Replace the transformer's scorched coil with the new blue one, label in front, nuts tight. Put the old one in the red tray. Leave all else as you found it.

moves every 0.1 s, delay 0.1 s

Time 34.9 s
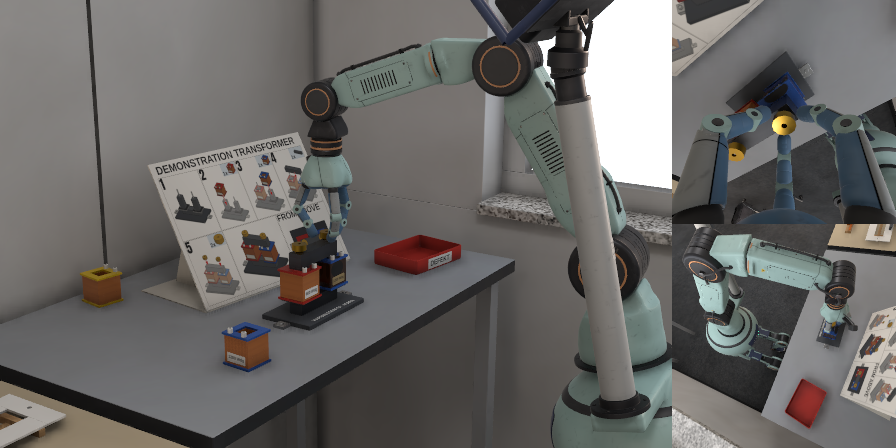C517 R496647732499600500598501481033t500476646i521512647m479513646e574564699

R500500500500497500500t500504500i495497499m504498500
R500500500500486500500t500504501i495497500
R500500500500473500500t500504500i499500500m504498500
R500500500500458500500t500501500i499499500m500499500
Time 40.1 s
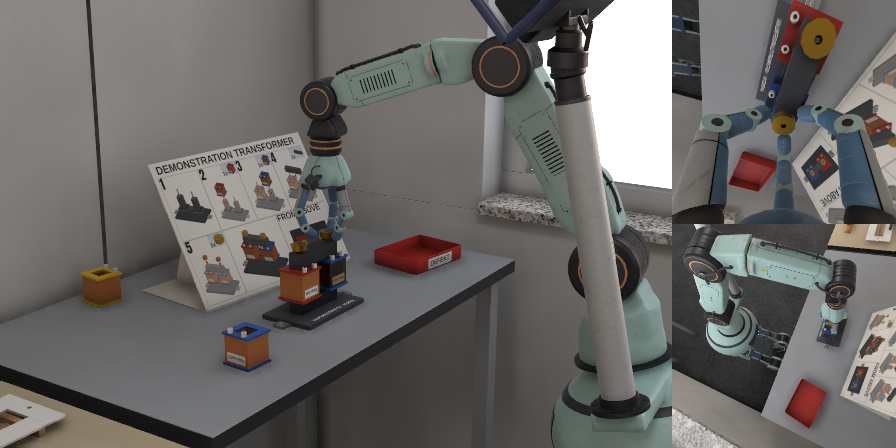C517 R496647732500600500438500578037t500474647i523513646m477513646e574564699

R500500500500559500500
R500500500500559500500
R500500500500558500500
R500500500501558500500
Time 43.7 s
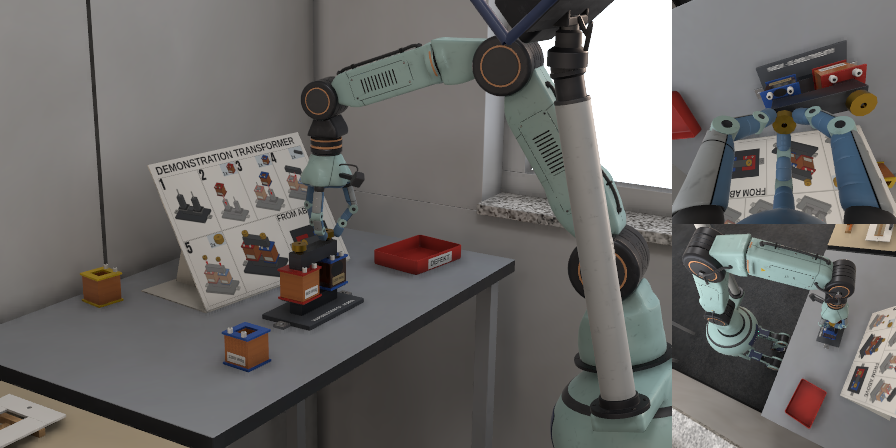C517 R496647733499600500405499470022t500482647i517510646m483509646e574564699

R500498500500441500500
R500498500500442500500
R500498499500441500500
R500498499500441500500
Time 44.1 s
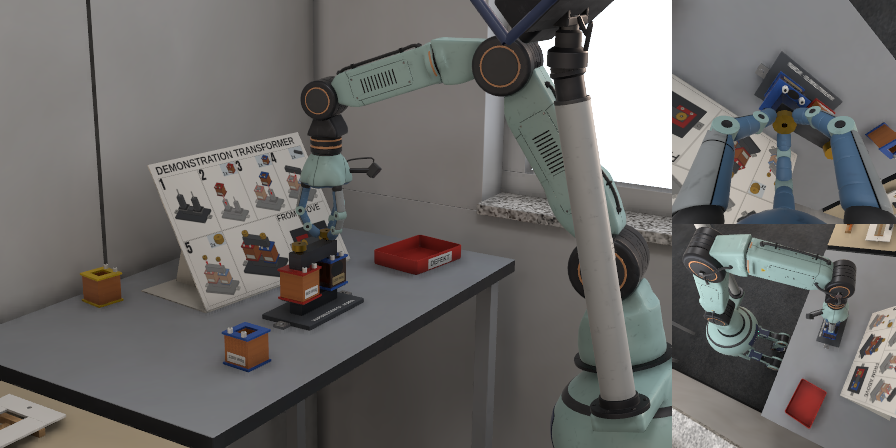C517 R496646733499600500464499407022t500482647i517510646m483509646e574564699

R500498500500440500500
R501498500500440500500
R501498500500443500500
R501498500500453500500
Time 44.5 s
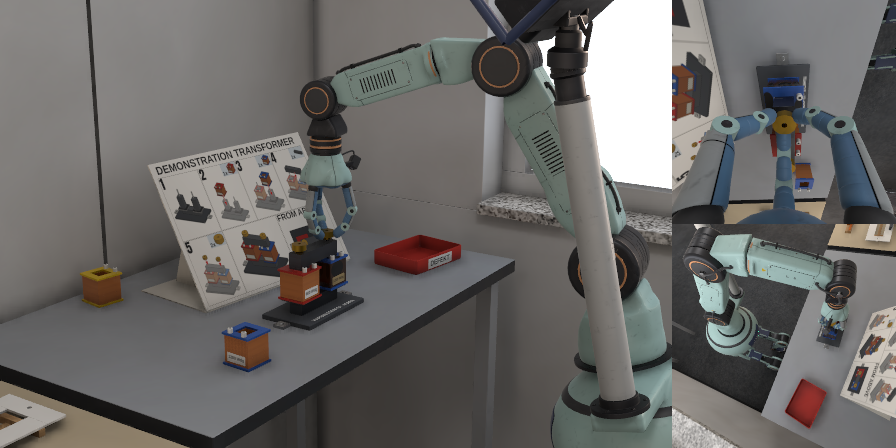C517 R496646733500600499550500413022t500482647i517510646m483510646e574564699

R500499500500465500500
R500500500500481500500
hold
Rt500507497i491495495m508497496
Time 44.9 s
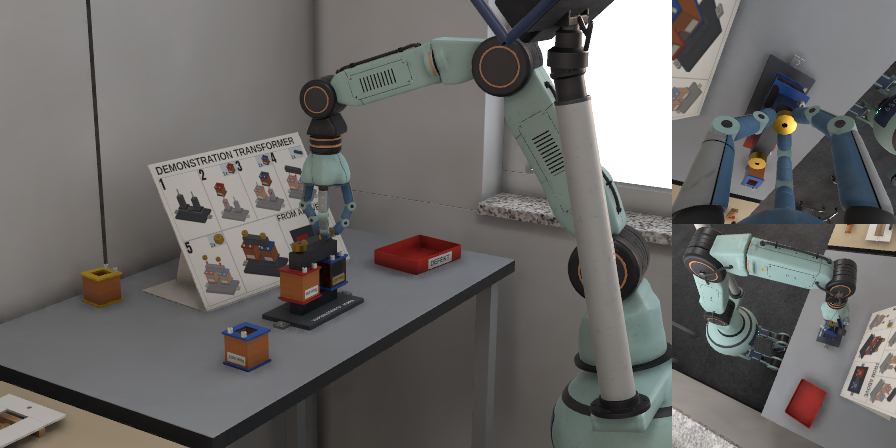C517 R496646733500600500582500443022t500482646i517509646m484510646e574564699

R500500500500500500500t500506497i493496496m507498497
hold
R501498500m506497497
R501490500500504500500t500505498i492495497
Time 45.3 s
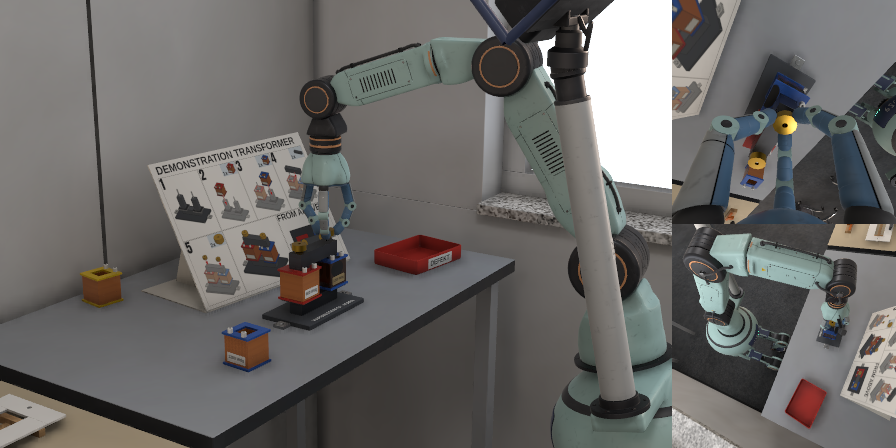C517 R496646732500600500582500443022t500482646i518510646m484510646e574564699

R502482502500509500500
R508481506500515500500
R514487511500521500500
R520500518500528500500t500506498i491495496m507497497
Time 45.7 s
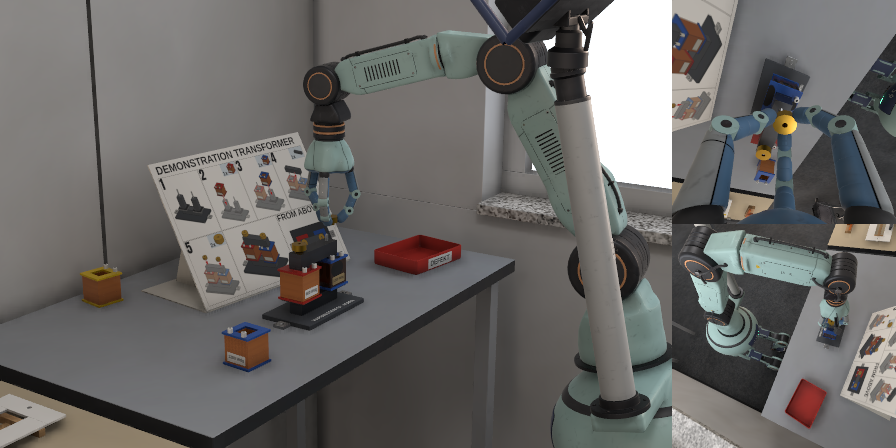C517 R498639734500600500571500429023t500482646i518510646m484510646e576563699

R525513521500533500500t500507497i490495495m508496496
R526521521500535500500t500508497i489494495m509495496
R524525520500535500500i488494494
R522529519500535499500
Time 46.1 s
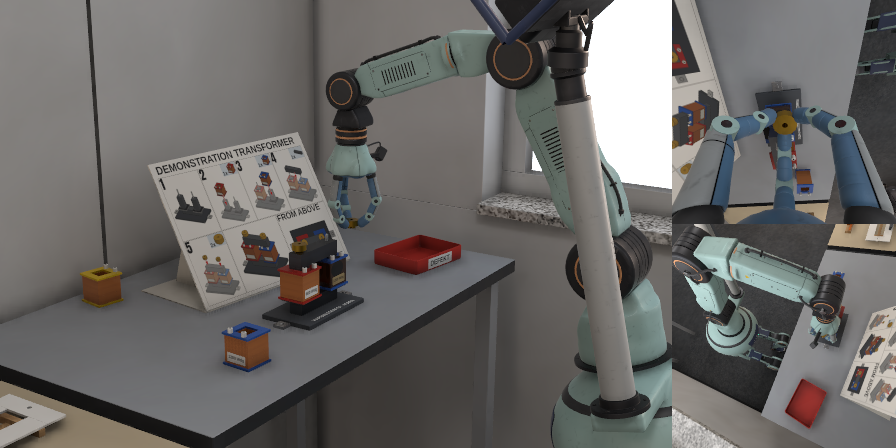C517 R509645743499600499528500404022t500482646i517510646m484510646e580561700

R520532517501535499500
R519534515501536499500
R516535513500536500500
R512537510500536500500
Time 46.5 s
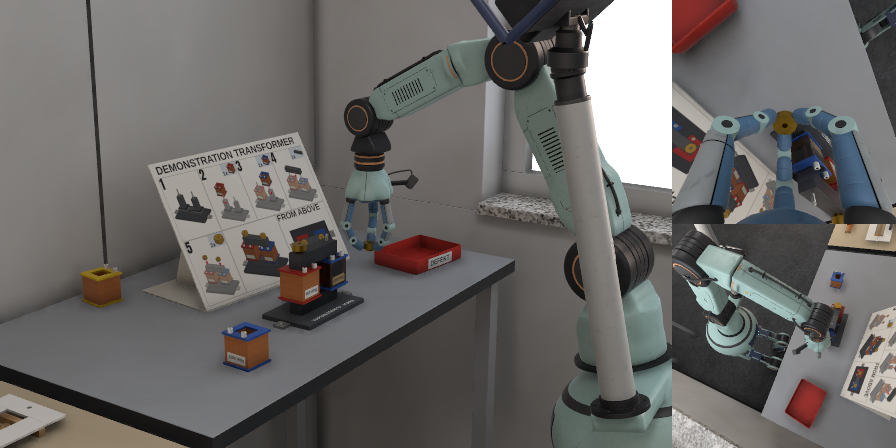C517 R517660751500600499474499403022t500482646i517510646m484510646e580562702

R509538507501533500500
R505533504501527500500
R502525502500520500500
R501518501500511500500
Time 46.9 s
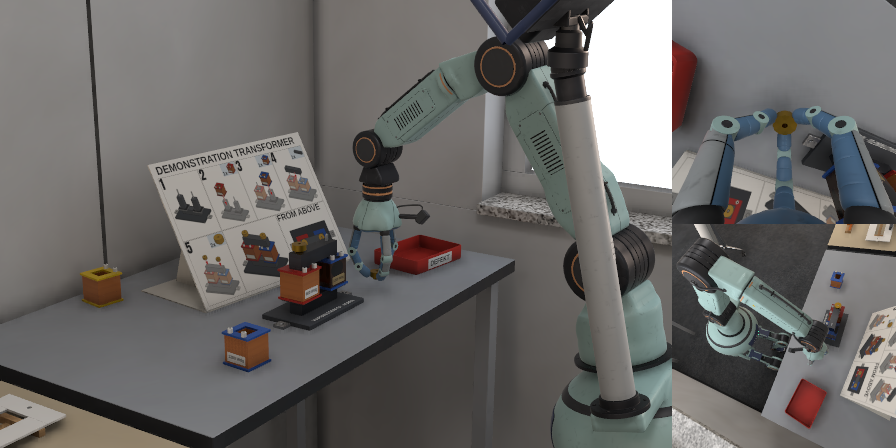C517 R520676754500600500432499426022t500482646i517510646m484510646e576565708

R500513500t500505498i492496497m506497498
R500506500
R500502500m507497497
Ri492495496
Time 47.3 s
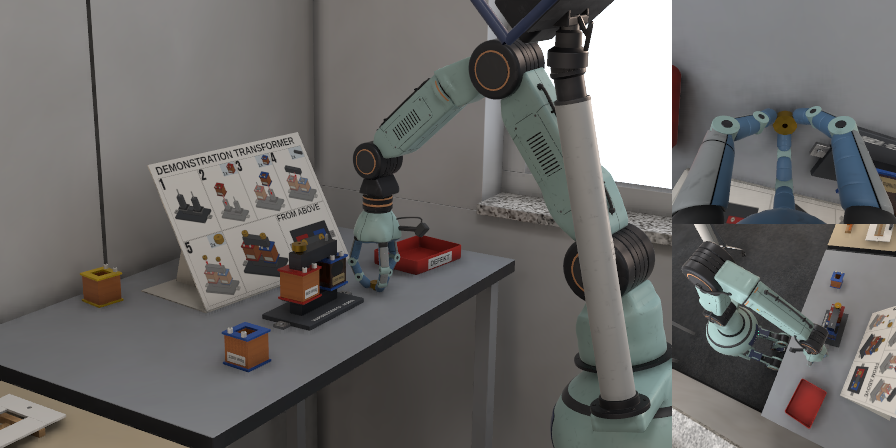C517 R520680754499600500430499429023t500482646i517511646m483510646e575566709

hold
Rt500504498i494496497m505498498
Rt500501499i498499499m502499499
R500501500500499500500t500499500i501501500m499501500
Rt500497500i503502500m497502500
R500499500t500495500i504503500m496503500
R500490500t500486500i511506500m489506500
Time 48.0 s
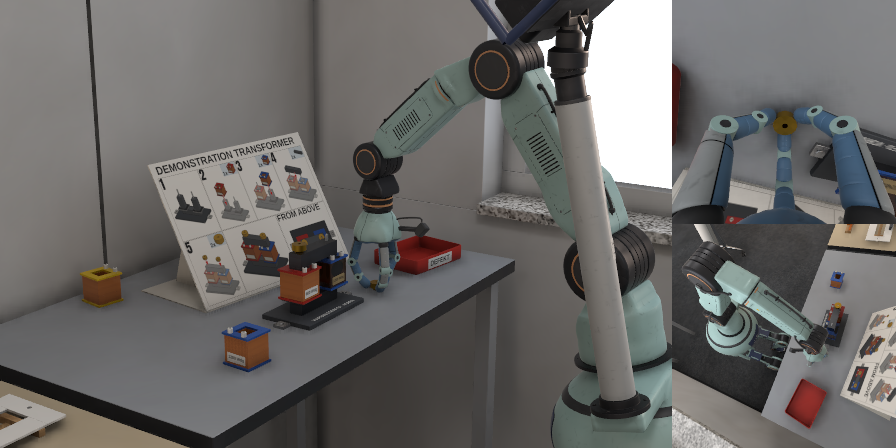C517 R520680754499600500431499428026t500480646i519512646m482511646e575566709

R500480500500501501500t500489500i508504500m491505500
R500475499502507505500m494503500
R500475497504513510500
R498474495505517512500
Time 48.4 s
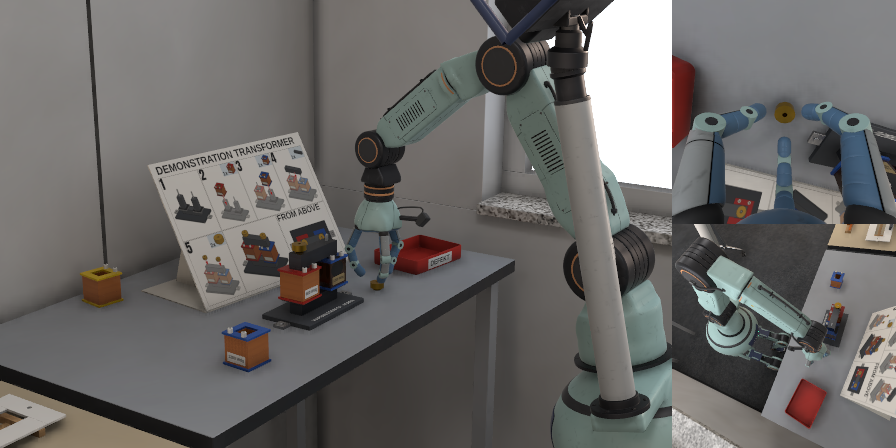C517 R520673754496600501427498431048t500468646i527516646m473516646e579563706

R495473493504520513500
R492472490502521514500
R490471488500522514500
R487471485498523513500
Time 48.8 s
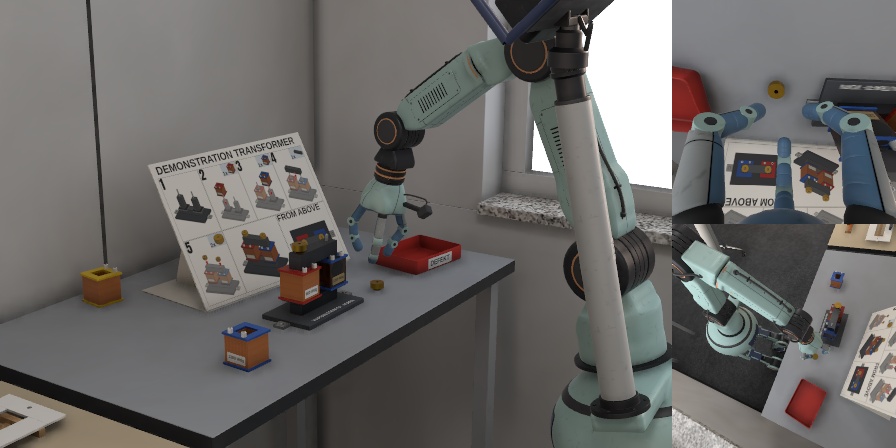C517 R518661751478597510412485454048t500468646i528516646m472516646e589557696

R485471483497524512500
R482472481495525511500
R481472479493525510500
R479473477491526508500
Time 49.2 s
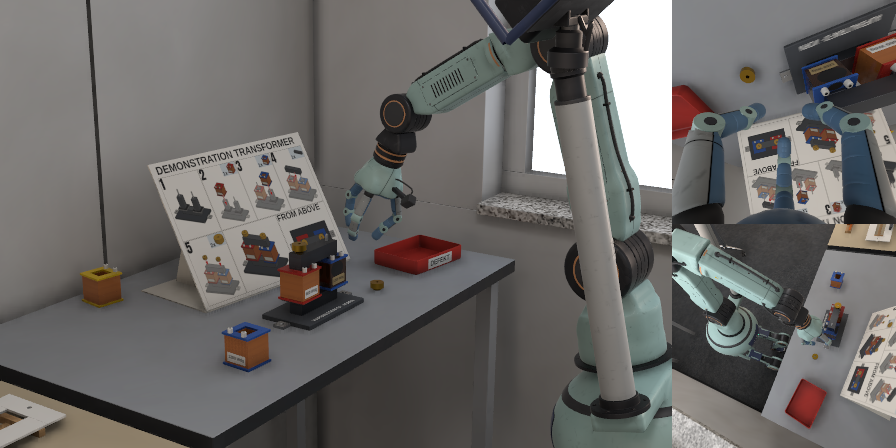C517 R511648744466592516406467489048t500468646i528516646m472516646e598554689

R477474477490526505500
R476476476489526502500
R476478476488526500500
R476479476488526498500
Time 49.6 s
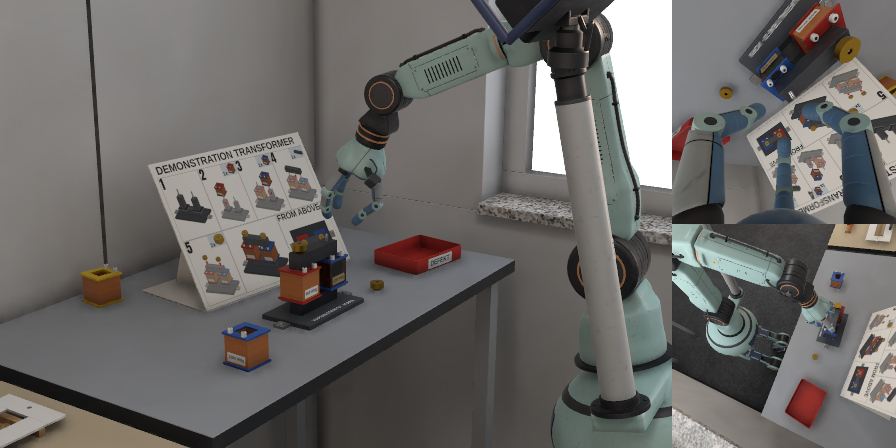C517 R502636733465592517413462530048t500468646i528516646m472516646e599553688

R476482477488524496500
R476486478488523494500
R477491479489522492500
R478498480490521490500
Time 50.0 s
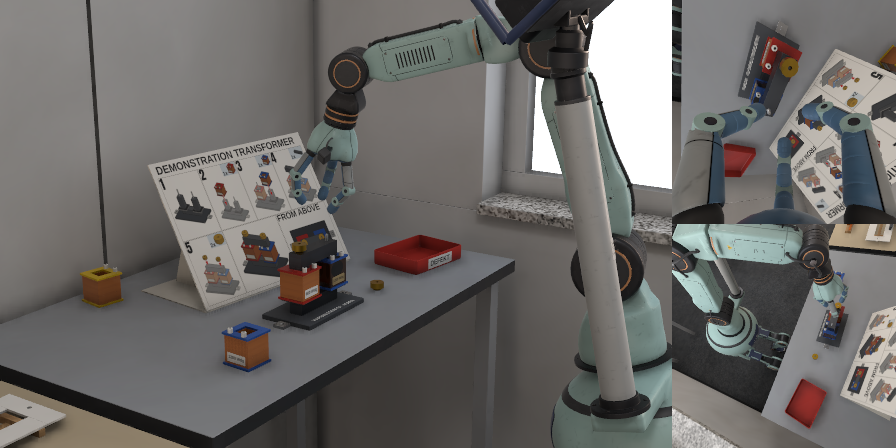C517 R492628723477597511429475566048t500468646i528516646m472516646e589556691

R481506482491520490500
R487513488492517490500
R493518494494514491500
R497518498497507495500
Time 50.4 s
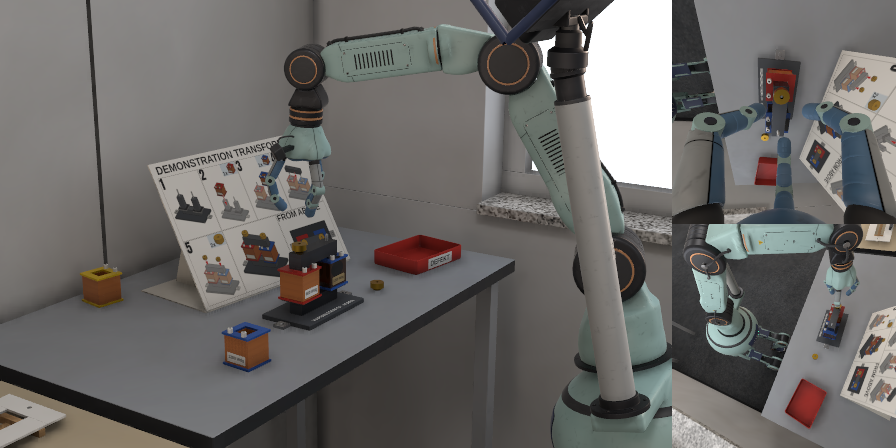C517 R484630715495600502450495587048t500468646i528516646m472516646e572564694

R499515499499502498500
R500507500
hold
hold
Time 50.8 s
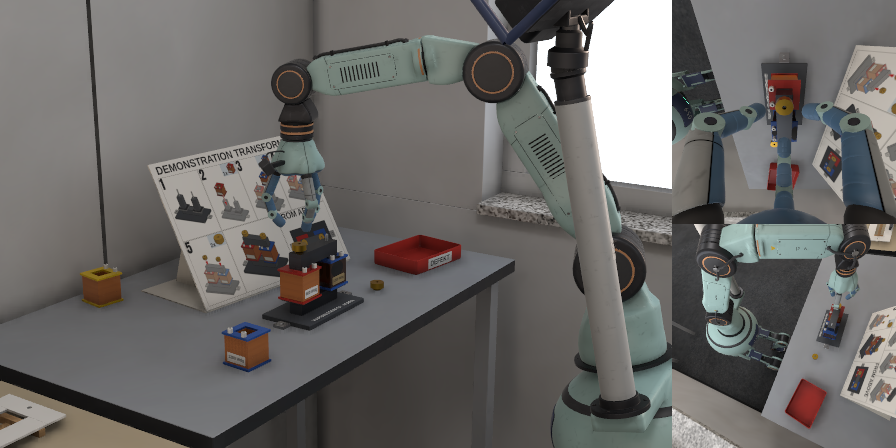C517 R484636714500600500456500590048t500468646i528516646m472516646e568566695

R500508500
R500517501
R500521501
R500522500
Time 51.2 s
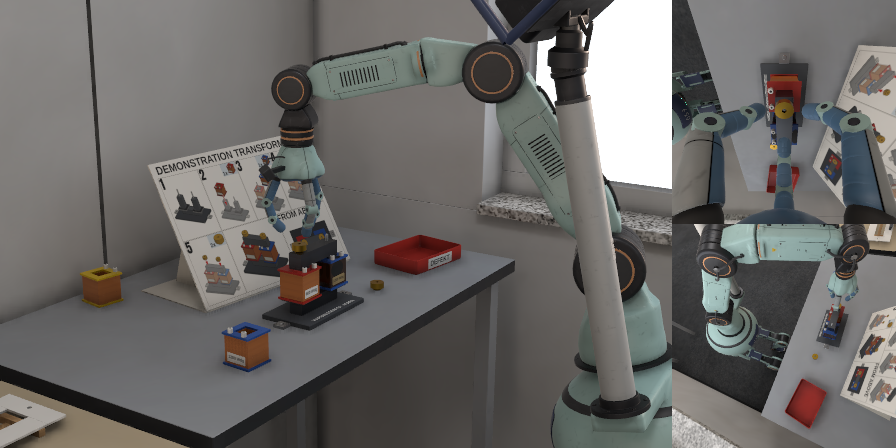C517 R484640714500600500456500590048t500468646i528516646m472516646e568566695

R500517500
R500511500
R500505500
R500502500
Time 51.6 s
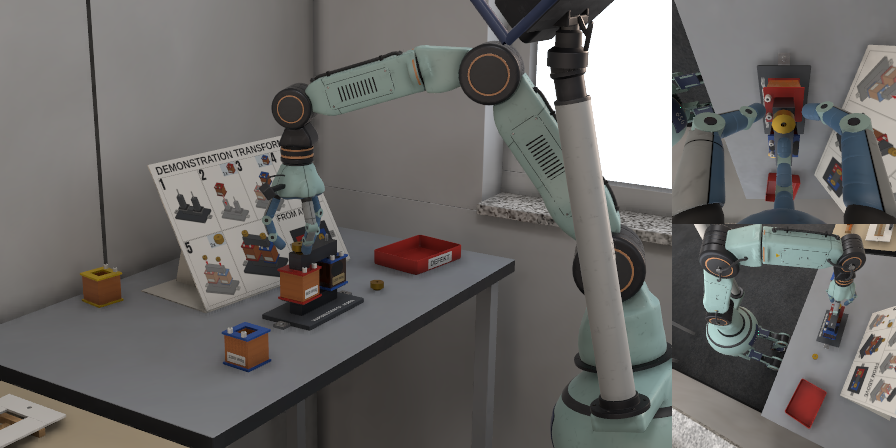C517 R484647714500600500456500590048t500468646i528516646m472516646e567567695

hold
hold
Rt500504500i496498500m504497500
hold
Rt500504500i496498500
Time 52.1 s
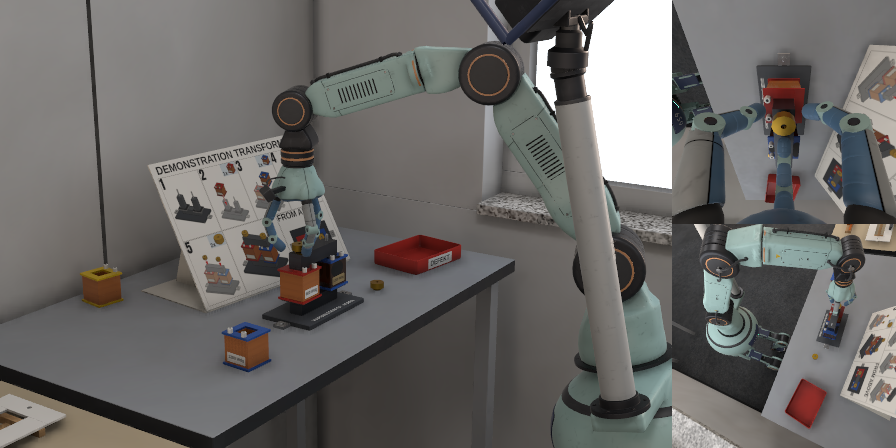C517 R484648714500600500456500590047t500469646i527516646m473516646e567567695

R500500500500499500500t500504500i496497500m504498500
Rt500504500m504498500
Rt500504500i496497500m504498500
Rt500504500i496498500m504498500
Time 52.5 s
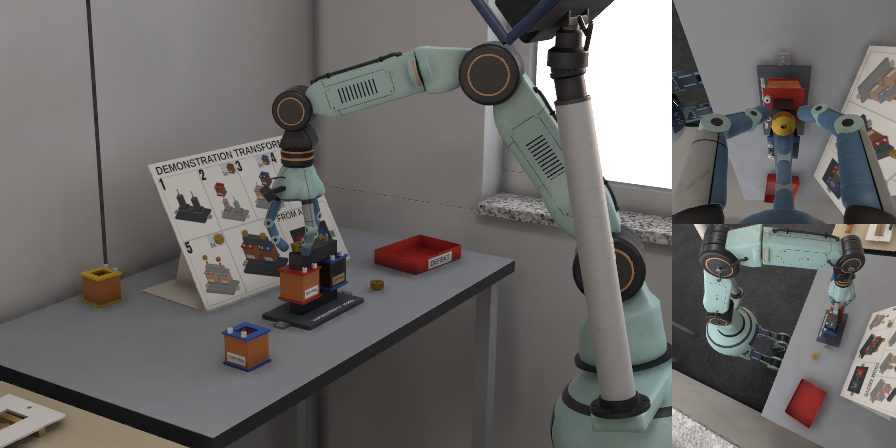C517 R484648714500600500455500589035t500474646i522513646m478513646e567567695

R500500500500498500500t500504500i496498500m504498500
R500500500500493500500t500504500i496498500m504498500
R500500500500486500500t500504500i496498500m504498500
R500500500500476500500t500504500i496498500m499500500
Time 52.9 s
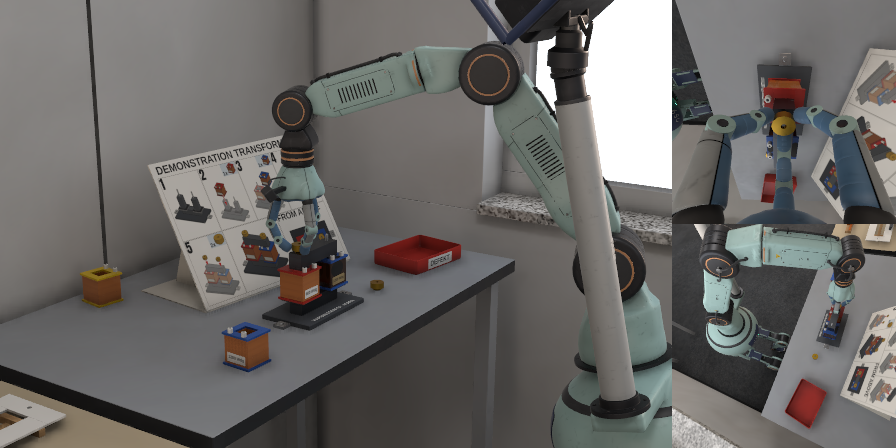C517 R484648714500600500451500587026t500479646i518510646m482511647e567567695

R500500500499466500500t500503499i496497498m505497498
R500500500499457500500t500511495i487490492m515492492
R500500500500451500500t500517491i480485486m523487486
R501499500500449500500t500519489i477484484m524486484
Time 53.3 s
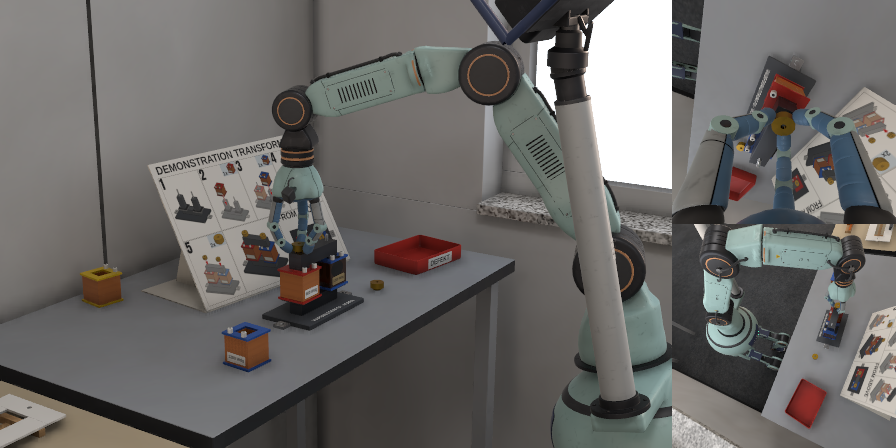C517 R483648714500600499415500553022t500481647i515511646m483510646e567567696

R501499500500448500500m523486485
R500499500500448500500t500518490i478484485
R500499500500448500500
R500499500500448500500i479484485
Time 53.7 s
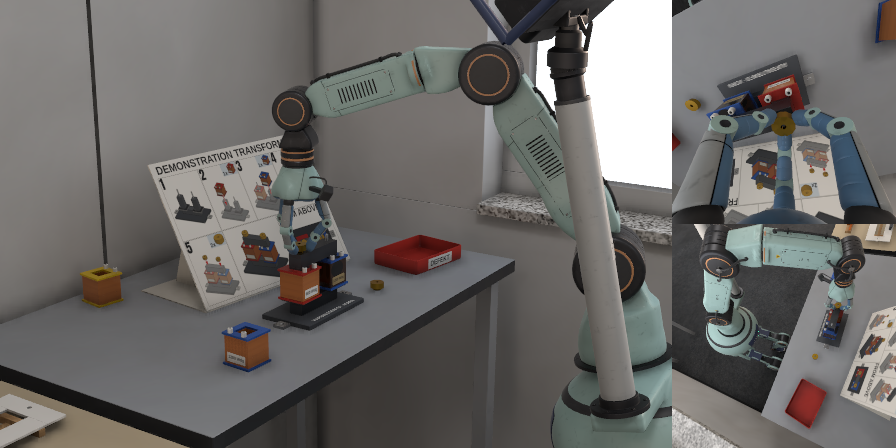C517 R484648714500600500402500478020t500482646i515510646m485510646e567567696

R500499500500447500500
R500499500500447500500
R500499501500448500500
R500499501500447501500
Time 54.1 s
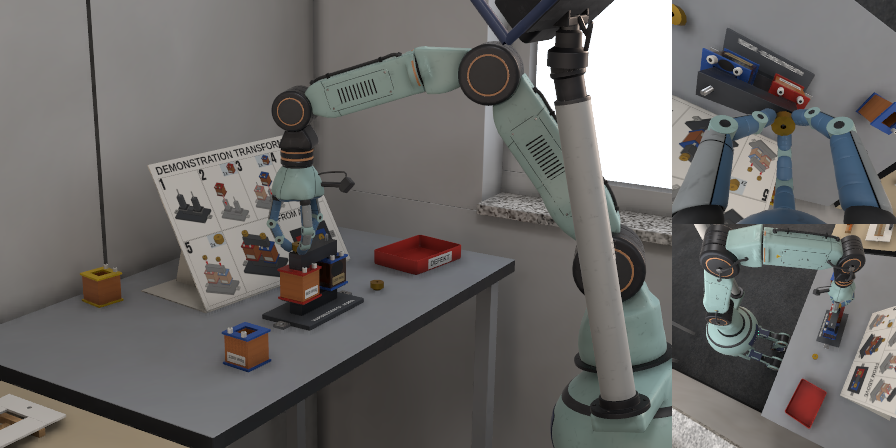C517 R484648714500600500447500415020t500481646i515510646m485509646e567567695

R500499501500447501500
R500499501500448500500
R500499501500448500500
R500499501500448500500
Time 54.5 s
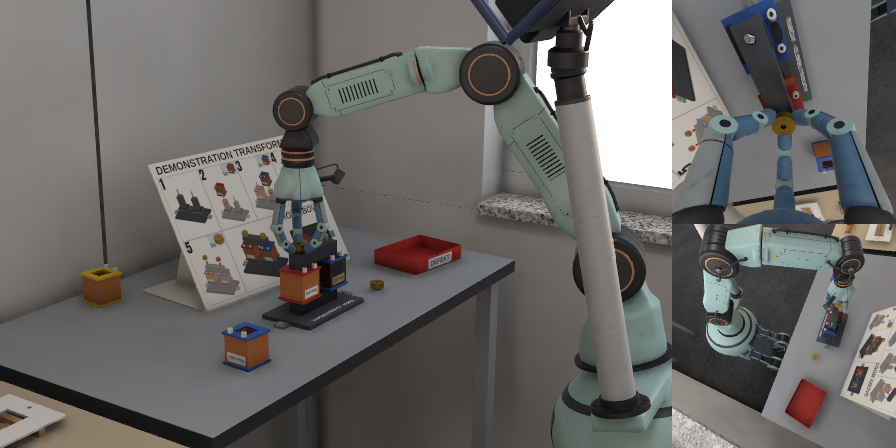C517 R484648714500600499523500403020t500481646i515510646m485510646e567567695

R500499501500449500500i479483485m521485486
R499499500500456500500
R499499500500466501500
R499499501500481501500
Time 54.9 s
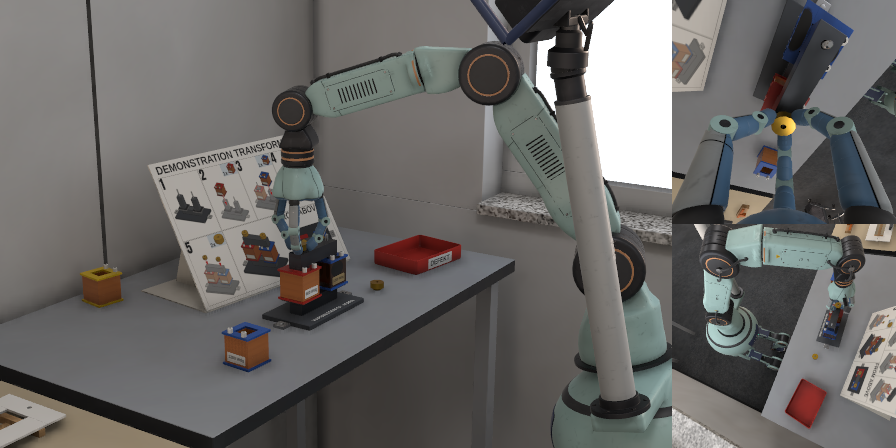C517 R484648714500600499583500444020t500481646i515510646m485509646e567567696

hold
R499499500
hold
Rt500514493i484487489m516488490
R499499500500503500500t500505498i494495497m506496497
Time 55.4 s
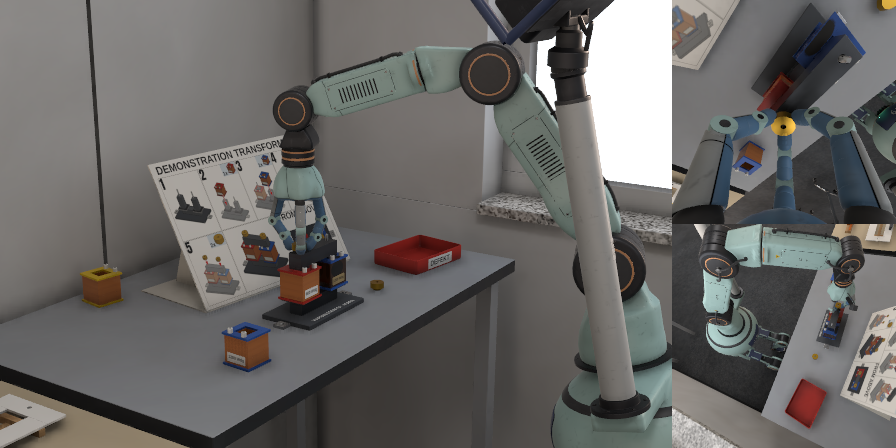C517 R484648714500600499591500459020t500481646i515510646m485510646e567567695

R499499500500507500500t500499500i501500500m499501500
R499499500500517500500t500497500i502502500m497501500
R500499500500530500500t500495500i503502500m496502500
R500500500500543500500t500494500i505503500m494502500
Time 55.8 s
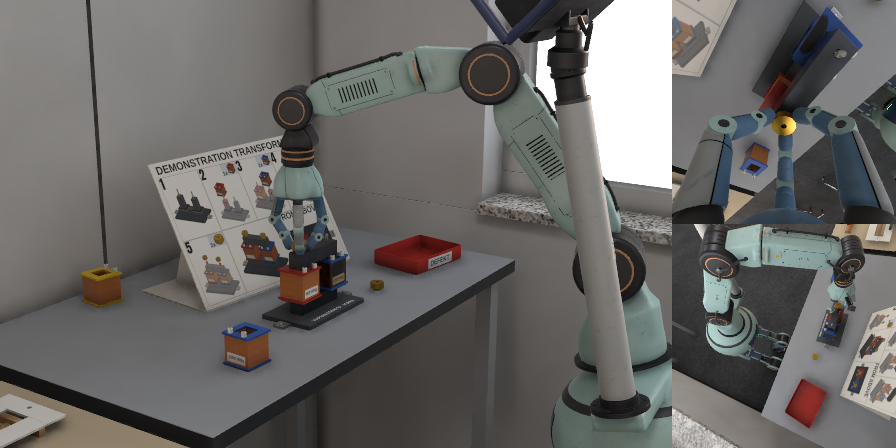C517 R484648714500600500585500448025t500479646i518511646m484512646e567567695

R500500500500553500500t500496500m494502500
R500500500500557500500m496501500
R500500500500559500500
R500500500500559499500
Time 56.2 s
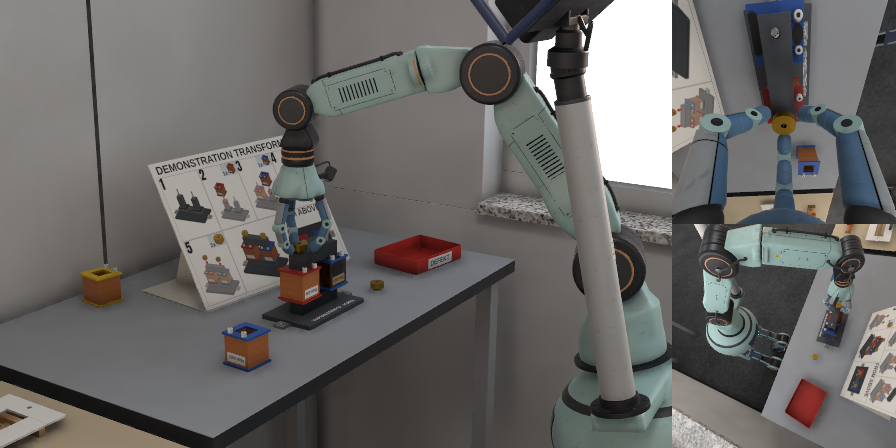C517 R484647714499600500526500404036t500474646i522513646m477513646e567567695

R500500500500558499500
R500501500500559500500
R500500500500559500500
R500500500500558500500
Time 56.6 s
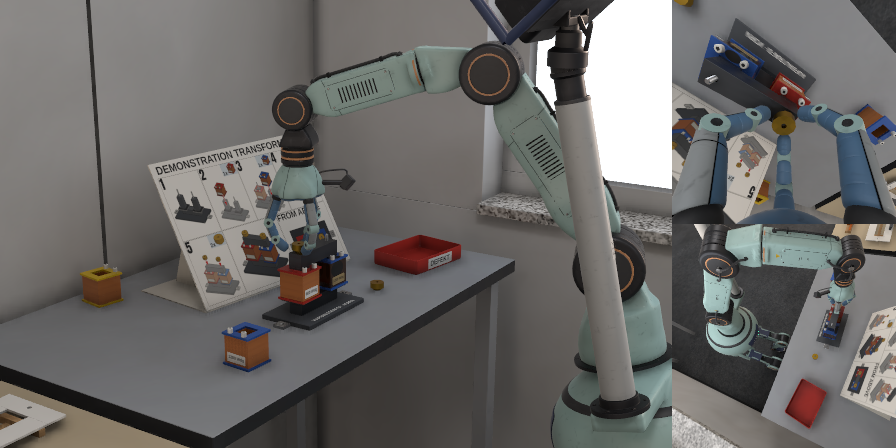C517 R484648714500600500441500419037t500474646i522514646m477513646e567567695

R500500500500558500500
R500500500500559500500
R500500500500558500500
R500500500500558500500
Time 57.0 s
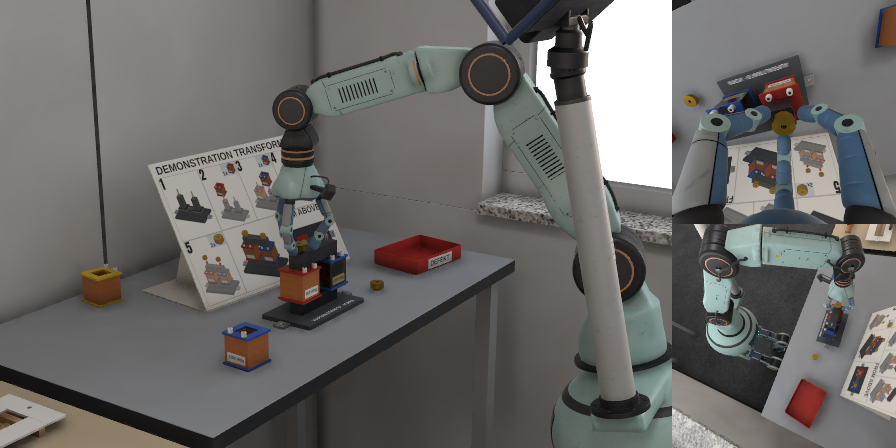C517 R484648714500600500400500494037t500474646i522514646m477513646e567567695

R500500500500559500500
R500500500500559500500
R500500500500558500500
R500500500500558500500
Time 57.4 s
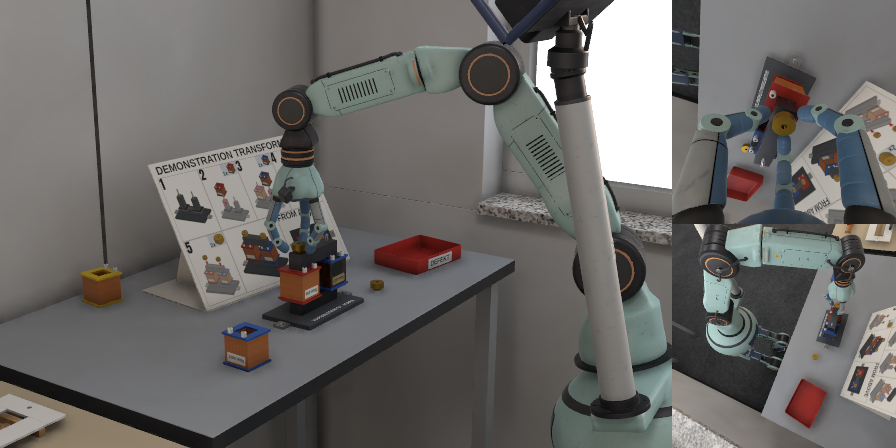C517 R484648714500600500433500574037t500474646i522514646m477513646e567567695

R500500500500558500500
R500500500500559500500
R500500501500559500500
R500500501500559500500
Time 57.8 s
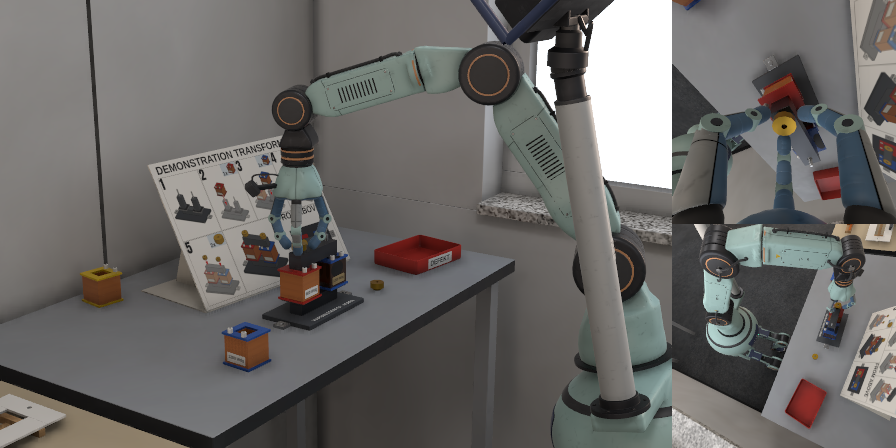C517 R484648714500600500514500599037t500474646i522514646m477513646e567567695

R500500500500559500500
R500500499501559500500
R500500500501557500500
R500500500500547500500
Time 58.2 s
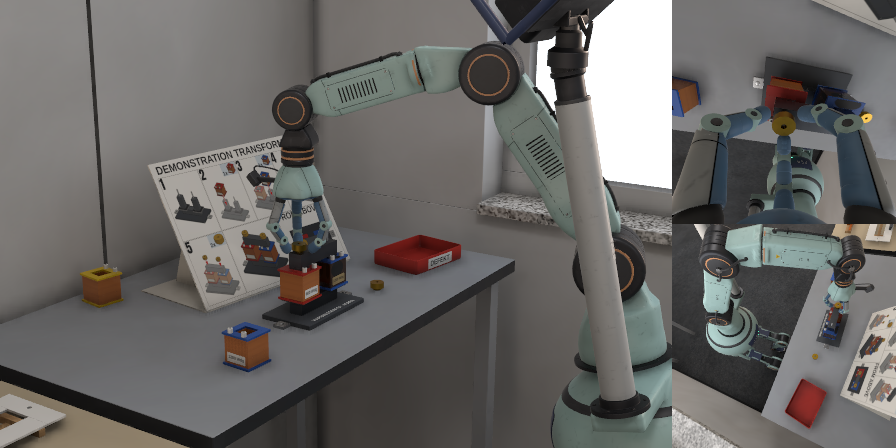C517 R484648714500600500586500551037t500474646i522514646m477513646e567567695

R500500500500534500500
R500500500500519500500
R500500500500506500500
hold
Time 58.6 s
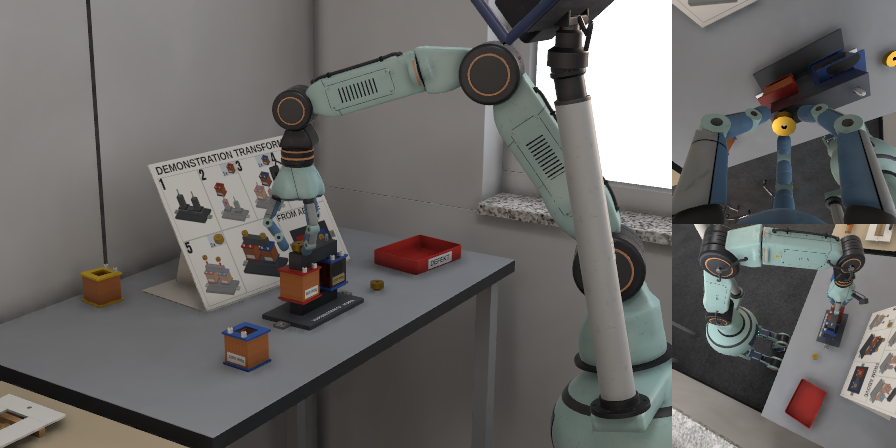C517 R484648714500600500600500500037t500474646i522514646m477513646e567567695

hold
Rt500503500i496497500m503498500
hold
Rt500503501
R500500500500497500500t500503501i496498500m503498501
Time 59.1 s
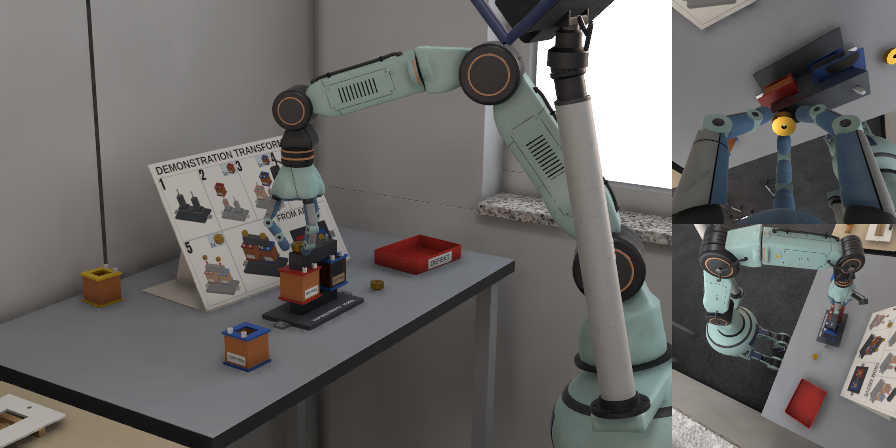C517 R484648714500600500600500500031t500477646i520511646m479512646e567567695

R500500500500486500500t500504500i496498500m503498500
R500500500500473500500t500505500i496498500m504498500
R500500500500458500500t500505500i500499500m505498500
R500500500500447500500t500501499i498498499m502499499
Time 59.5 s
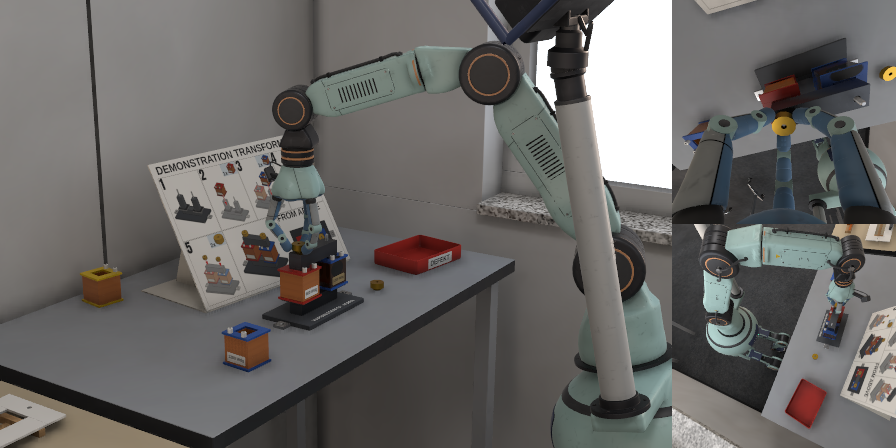C517 R484648714500600500598500521025t500480647i517510647m481510647e567567695

R500500500500442500500t500504497i493494496m506497497
R500500500500442500500t500507496i489492494m510495495
R500499499500442500500t500509496i489492494m510495495
R500499499500441500500
